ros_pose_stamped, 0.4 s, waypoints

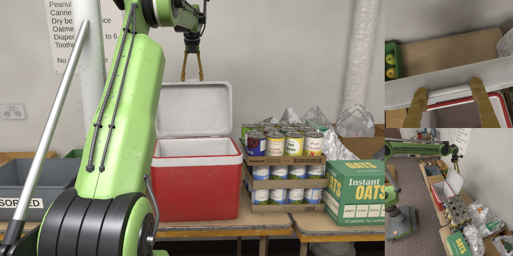R 193 967 1271, -1 33 -94, 100 3 0, 69. Camera 186 -368 1412, 0 96 -28, 100 -1 -2
pose: {position: {x: 0.1927, y: 0.9665, z: 1.2710}, orientation: {x: -0.685, y: -0.709, z: -0.118, w: 0.121}}
gripper: {position: 0.0691}

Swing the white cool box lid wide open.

pose: {position: {x: 0.1948, y: 0.9805, z: 1.2670}, orientation: {x: -0.684, y: -0.709, z: -0.123, w: 0.124}}
gripper: {position: 0.0487}
